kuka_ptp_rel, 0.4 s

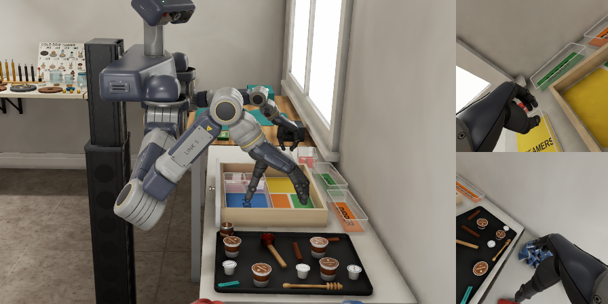R joints 94 70 -40 101 78 -104 -7, 350 -487 1069, 0 0 -100, 100 0 0, 96, tips 15 -12 123, 21 106 124, 4 106 125, -13 107 122, -28 104 102. L joints 82 68 -86 97 60 -58 14, 506 387 889, 4 0 -100, -100 2 -4, 16, tips 15 -31 125, 23 -62 125, 6 -62 125, -10 -40 66, -21 -39 59. Torso joints 541. Base. Camera 211 -1525 1531, 3 94 -33, 100 -2 2

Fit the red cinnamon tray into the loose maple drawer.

L: PTP_REL {A1 -7.64, A2 3.19, A3 6.43, A4 -23.56, A5 14.81, A6 0.72, A7 -22.69}
L: GRIP(15.9)
